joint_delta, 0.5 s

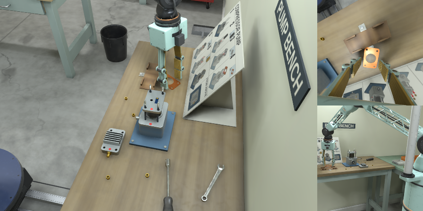R joints -27 62 72 -10 42 66, 930 415 28, 12 -7 -99, 52 86 0, 72. Torso joints 164. Base. Camera 1027 -374 725, -12 67 -74, 98 20 2

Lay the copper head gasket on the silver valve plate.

R498503499492497506490 B500500500
